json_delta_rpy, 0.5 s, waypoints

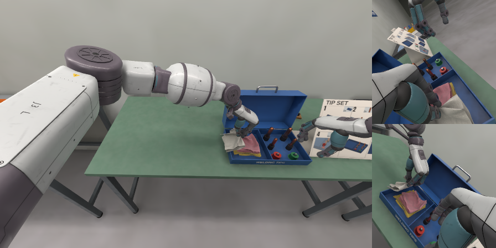R 530 -485 213, 0 -1 -100, 95 31 0, 55, tips 21 20 153, 30 96 155, 6 96 154. L 673 -281 122, 1 -1 -100, 2 100 -1, 0, tips 21 -46 154, 31 -62 155, 6 -60 154. Base. Head 0 44. Camera 198 0 646, 72 0 -69, 0 -100 0

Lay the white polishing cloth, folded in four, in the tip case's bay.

{"right": {"position": {"x": 0.1, "y": 0.2, "z": 0.3}, "grip": 0.46, "thumb": {"thumb_x": 0.0, "thumb_y": -0.3, "thumb_z": 0.0}, "index": {"index_x": 0.1, "index_y": 0.4, "index_z": -0.4}, "middle": {"middle_x": 0.1, "middle_y": 0.5, "middle_z": 0.1}}, "left": {"position": {"x": 0.4, "y": -14.1, "z": -3.8}, "rotation": {"roll": -0.1, "pitch": -0.2, "yaw": 0.1}, "thumb": {"thumb_x": 2.9, "thumb_y": -27.2, "thumb_z": -10.4}, "index": {"index_x": -2.3, "index_y": 16.0, "index_z": -6.9}, "middle": {"middle_x": 0.5, "middle_y": 8.2, "middle_z": -3.5}}, "base": {"forward": -0.1, "left": 0.0, "turn_left": 0.0}}
